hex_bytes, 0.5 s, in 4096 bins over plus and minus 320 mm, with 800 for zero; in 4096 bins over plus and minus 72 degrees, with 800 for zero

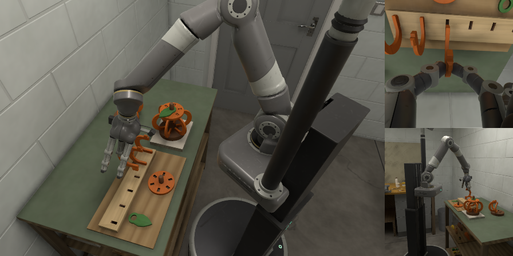R -228 759 604, -18 98 -1, -24 -5 -97, 3, tips 0 -15 175, 30 113 166, 0 11 177, -30 111 168. Base. Camera 971, 3 72 69, 100 -4 0

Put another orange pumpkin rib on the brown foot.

7096D15FC82A7E6922FFF8008008008007BB8268008008008007E3812800800800
